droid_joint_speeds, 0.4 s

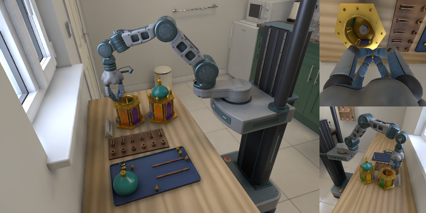R joints 17 1 34 77 0 69 -63, 654 -191 198, 0 0 -100, 71 71 0, 10, tips 0 -15 157, 14 0 158, 0 14 157, -14 0 158. Torso joints 583. Base. Camera 664 800 730, -20 -82 -54, -96 28 -7

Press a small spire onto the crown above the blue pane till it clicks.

[0.09, 0.03, 0.29, -0.39, 0.01, 0.12, -0.11, 1.00, 0.000, 0.000, 0.000, 0.000, 0.000, 0.000, 0.000, 0.000, 0.000, 0.000, 0.000, 0.000, 0.000, 0.000, 0.000, 0.000]
